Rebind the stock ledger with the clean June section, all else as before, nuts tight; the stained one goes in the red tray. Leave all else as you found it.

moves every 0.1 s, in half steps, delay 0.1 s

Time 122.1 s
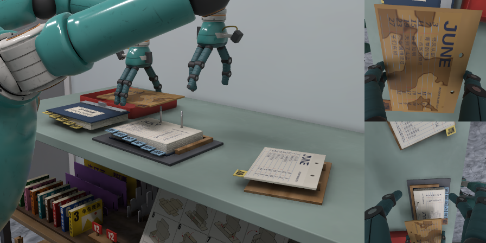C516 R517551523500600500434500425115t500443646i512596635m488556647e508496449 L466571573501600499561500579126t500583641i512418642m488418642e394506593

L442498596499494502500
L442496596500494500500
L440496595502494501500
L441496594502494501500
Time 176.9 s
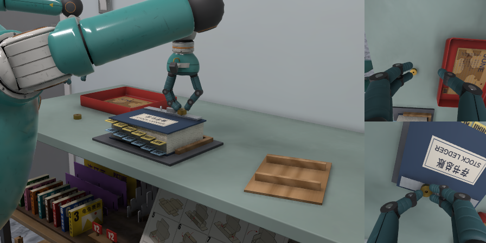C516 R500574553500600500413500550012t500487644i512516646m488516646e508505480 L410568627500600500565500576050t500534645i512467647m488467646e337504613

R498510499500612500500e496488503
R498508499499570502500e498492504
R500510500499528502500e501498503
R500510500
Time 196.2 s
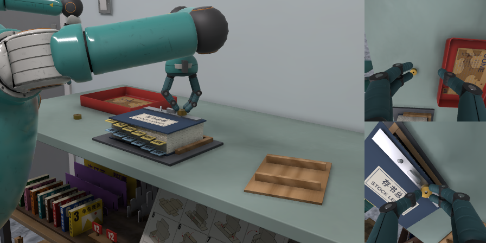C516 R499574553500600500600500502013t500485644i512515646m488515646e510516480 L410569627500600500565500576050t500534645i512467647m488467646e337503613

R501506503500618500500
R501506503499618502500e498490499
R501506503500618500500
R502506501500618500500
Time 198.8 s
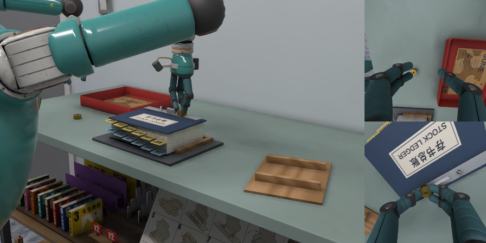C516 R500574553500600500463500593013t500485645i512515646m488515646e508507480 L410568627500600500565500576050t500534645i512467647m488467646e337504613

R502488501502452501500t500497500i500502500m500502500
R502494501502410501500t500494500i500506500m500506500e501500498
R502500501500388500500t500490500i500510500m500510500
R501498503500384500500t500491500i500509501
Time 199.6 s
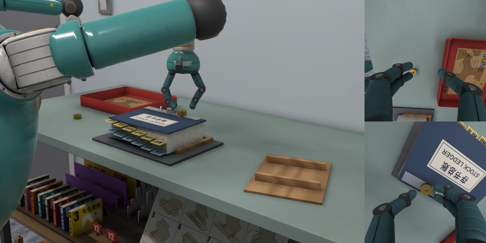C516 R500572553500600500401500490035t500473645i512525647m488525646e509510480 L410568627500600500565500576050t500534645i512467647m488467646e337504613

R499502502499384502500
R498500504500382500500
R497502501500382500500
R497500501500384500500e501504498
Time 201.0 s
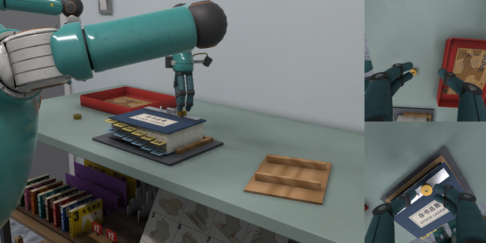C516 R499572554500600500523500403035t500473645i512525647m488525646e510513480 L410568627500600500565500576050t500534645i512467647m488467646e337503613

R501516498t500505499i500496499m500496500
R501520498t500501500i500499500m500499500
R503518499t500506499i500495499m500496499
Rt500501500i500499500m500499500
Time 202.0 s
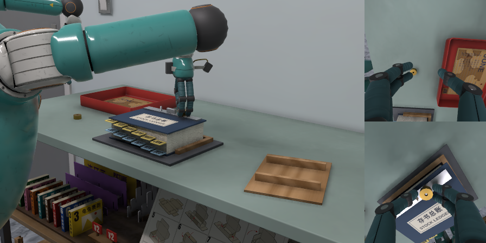C516 R500576554500600500523500403025t500479645i512521647m488521647e510515480 L410568627500600500565500576050t500534645i512467647m488467646e337503613

Rt500505500i500495500m500495500
Rt500500499i500499500m500495500
Rt500506498i500495499m500496499
Rt500518492i500486494m500488495
Rt500528486i500478490m500480491
R500500500500502500500t500531483i500476488m500477489
R500498500502514501500t500530484i500477490
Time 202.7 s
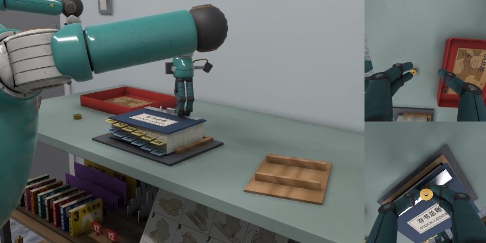C516 R500577554500600500523500403016t500483645i512516646m488516646e510515480 L410568627500600500565500576050t500534645i512467647m488467646e337503613

R500498500502528501500i500477490
R500498500500536500500
R500498500500538500500
R497498501500538500500e498490499
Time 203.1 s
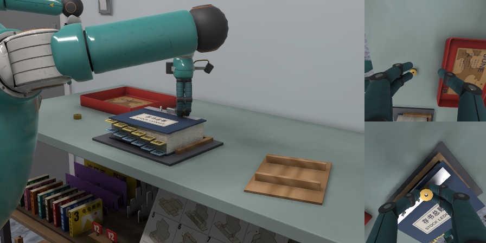C516 R500577554500600500503500400015t500483645i512514646m488517646e510515480 L410568627500600500565500576050t500534645i512467647m488467646e337503613

R497498501500538500500
R497498501500538500500i500480491m500475489
R497498501500538500500
R497498501500538500500
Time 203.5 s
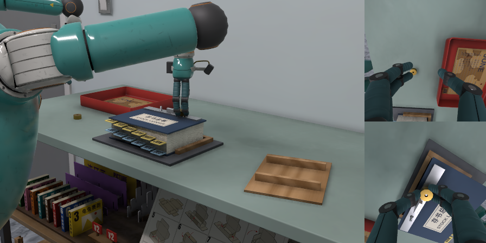C516 R500577554500600500475500403015t500484645i512514646m488518646e510514480 L410568627500600500565500576050t500534645i512467647m488467646e337503613

R497498501500536500500
R496498503502528501500
R496498503502520501500
R496498503500514500500
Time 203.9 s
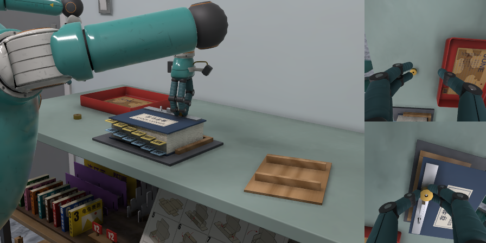C516 R500577553500600500455500411014t500484644i512513645m488518646e510514480 L410568627500600500565500576050t500534645i512467647m488467646e337503613

R496498503500514500500
R496498503500514500500
R496498503500514500500i500482492m500474488
R496498503500514500500
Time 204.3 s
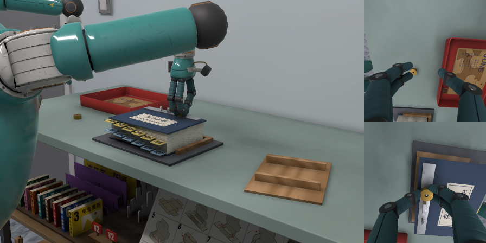C516 R500577553500600500447500415014t500484644i512513645m488518646e510514480 L410568627500600500565500576050t500534645i512467647m488467646e337503613

R496498503502514501500
R496498503502514501500
R496498503500514500500
R496498503500512500500
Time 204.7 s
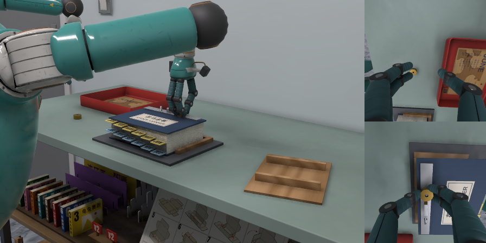C516 R500577553500600500439500421014t500484644i512513645m488518646e510514480 L410568627500600500565500576050t500534645i512467647m488467646e337503613

R496498503500512500500
hold
hold
R496496503t500521490i500487494m500479491 L501504494500512500500
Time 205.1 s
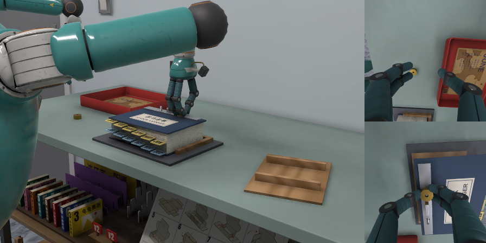C516 R501577553500600500434499425014t500484644i512512645m488518646e510514480 L410568627500600500565500576050t500534645i512467647m488467646e337503613

Rt500507497i500495498m500493497 L503510484500526500500
R496494503t500499500i500501500m500501500 L508518470500542500500
Rt500498500i500502500m500502500 L509526458498556499500
R496492505t500497500i500503500m500502500 L510532447498572499500
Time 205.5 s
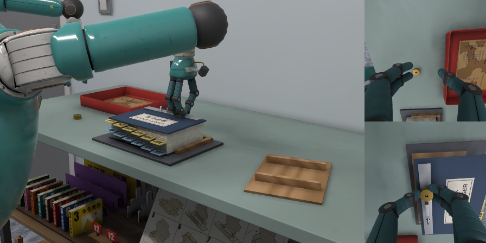C516 R500576553500600500434499425018t500482645i512514646m488520647e510513480 L411571622500600500581500559050t500534645i512467647m488467646e338505613

R496486503t500497500i500504500m500503500 L513536442500582500500
R497472501t500488500i500515500m500511500 L513540446500576500500
R500456500t500480501i500526499m500518500 L510540456500560500500e517512506
R504440495t500479501i500524500m500519500 L506536474498536499500e513508504
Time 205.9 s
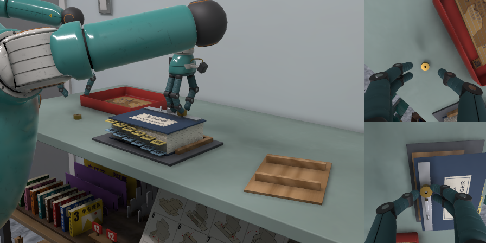C516 R500572554500600500434500425034t500474645i512524646m488527647e509511480 L414579611500600500600500508050t500534645i512467647m488467646e341508614

R511432486i500515500 L503530488498516499500
R528444465 L501520498
R547460445i500501500e508480442 L500506500500500500500
R560480427500502500500e508488428
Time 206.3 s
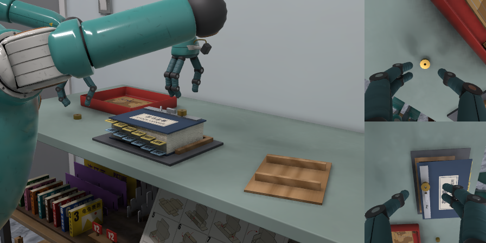C516 R504560549500600500434500425069t500457646i512543646m488542647e510506473 L414585608500600500600500496050t500534645i512467647m488467646e342509615

R567490417e508496419
R569496413e505500418
R568494415
R564496420
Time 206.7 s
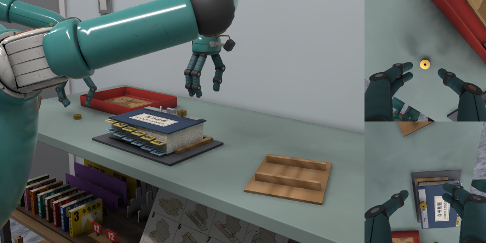C516 R519557531500600500433500426069t500457646i512543646m488543647e511506455 L415584608500600500600500496050t500534645i512467647m488467646e342509615

R557494428
R544496446
R531498464
R515498483
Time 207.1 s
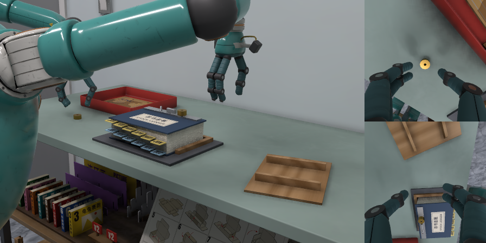C516 R530556517500600500433500425069t500457646i512543646m488543647e510506446 L414584608500600500600500496050t500534645i512467647m488467646e342509615

hold
hold
L500510500t500496500i500504500m500504500
L502524501i500505500
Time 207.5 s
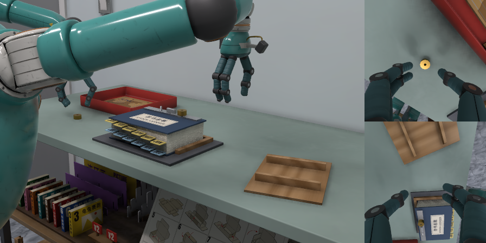C516 R531556516500600500433500426069t500457646i512543646m488543647e510506445 L414584608500600500600500496050t500534645i512467647m488467646e342510615

L502536501t500495500i500505500m500505500
L502538501t500495500i500505500m500505500
L500534500t500495500i500505500m500504500
L500524500t500499500i500501500m500500501
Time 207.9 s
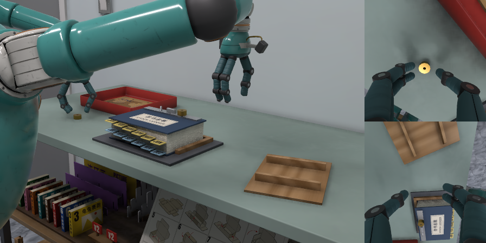C516 R531556516500600500433500426069t500457646i512543646m488543647e510506445 L415592608500600500600500496038t500528645i512473647m488473646e343513616

L500514500t500496499i500503499m500503499
Lt500498500i500501500m500503500
Lt500498500i500502500m500502500
Lt500495499i500504499m500504499
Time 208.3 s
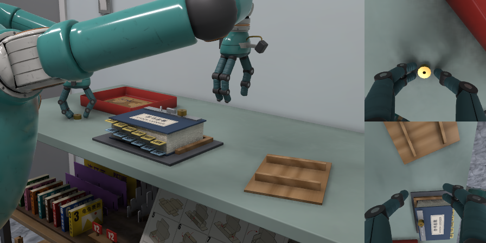C516 R531556516500600500433500425069t500457646i512543646m488543647e510506445 L415594608500600500600500496031t500524645i512477646m488476646e344514616

Lt500499500i500501500m500501500
Lt500498500i500502500m500503500
Lt500497501i500503501m500503501
Lm500504501
Lt500496500i500504500m500504500
Lt500495500i500505500m500505500
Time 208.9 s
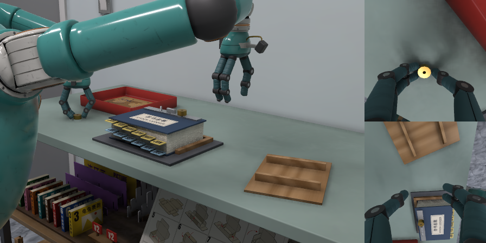C516 R531556516500600500433500425069t500457646i512543646m488543647e510506445 L415594608500600500600500496022t500520645i512481647m488480647e344514616

Lt500495500i500505500m500506500
Lt500501500i500505500m500501500
Lt500498499i500501499m500503499
Lt500493497i500503498m500506497
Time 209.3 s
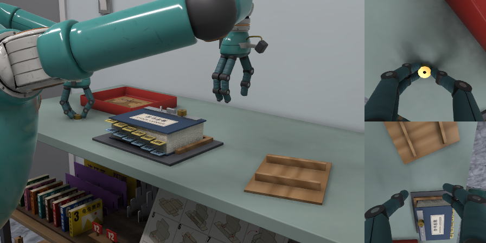C516 R531556516500600500433500425069t500457646i512543646m488543647e510506445 L415594608500600500600500496019t500520646i512484647m488482647e344514616

Lt500488496i500505498m500508497
Lt500491497i500505499m500506498
hold
Li500505498m500507498
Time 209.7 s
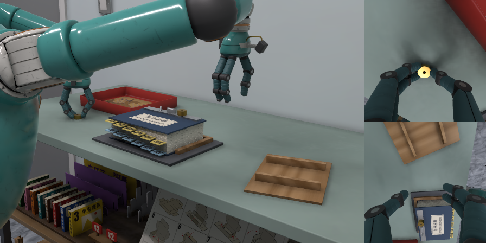C516 R531556516500600500433500425069t500457646i512543646m488543647e510506445 L415594608500600500600500496017t500517645i512484647m488482647e344514616

Lt500492497
hold
hold
L500482500
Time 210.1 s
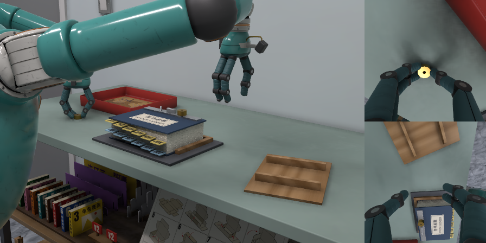C516 R531556516500600500433500426069t500457646i512543646m488543647e510506445 L415594608500600500600500496017t500517645i512484646m488482647e344514616

L503464499
L509448495
L513440491
L528430483t500491497i500506498m500508497e521466493
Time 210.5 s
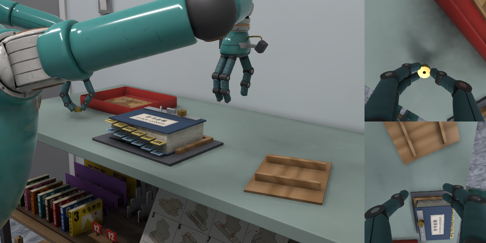C516 R531556516500600500433500426069t500457646i512543646m488543647e510506445 L416584608500600500600500496017t500517645i512484646m488482647e343510615

L544426473t500490496i500507498m500509497
L560420465500496500500t500489496
L569420458500490500500
L576432453500480500500
